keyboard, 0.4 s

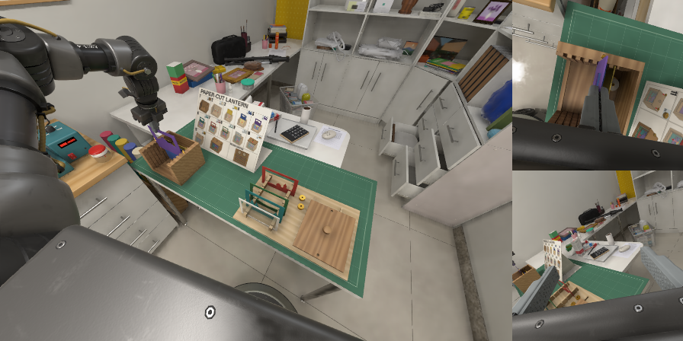R 529 261 131, -27 7 96, 96 15 26, 110. L -416 423 591, -28 95 16, 48 -1 88, 1. Base. Head 18 49. Camera 644, 0 76 65, 100 0 0

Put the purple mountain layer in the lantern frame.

L> f65 x1
